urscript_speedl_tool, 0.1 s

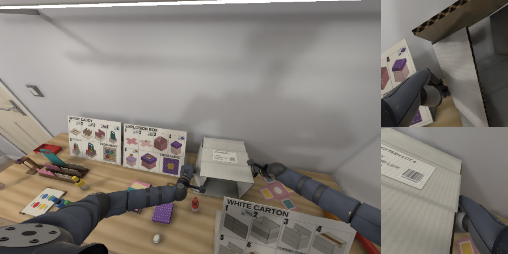R 321 672 393, -28 96 -4, 25 12 96, 0, tips 13 50 121, 21 48 125, 5 51 125, -13 51 121, -28 53 110. L 19 708 436, 24 87 43, -8 46 -89, 0, tips 13 -51 121, 21 -45 123, 4 -53 126, -12 -51 122, -28 -53 109. Base. Camera 1565, 0 63 78, 100 0 0

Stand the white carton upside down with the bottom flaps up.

speedl(in_tool([0.028, -0.039, -0.024, 0.17, 0.00, 0.05]), a=5) # right
rq_move(255) # right
set_thumb([0.000, 0.000, 0.000]) # right
set_index([0.000, 0.000, 0.000]) # right
set_middle([0.000, 0.000, 0.000]) # right
set_ring([0.000, 0.000, 0.000]) # right
set_little([0.000, 0.000, 0.000]) # right
speedl(in_tool([0.028, 0.023, -0.048, -0.17, 0.01, -0.04]), a=5) # left
rq_move(255) # left
set_thumb([0.000, 0.000, 0.000]) # left
set_index([0.000, 0.000, 0.000]) # left
set_middle([0.000, 0.000, 0.000]) # left
set_ring([0.000, 0.000, 0.000]) # left
set_little([0.000, 0.000, 0.000]) # left
set_base([0.000, 0.000, 0.00])
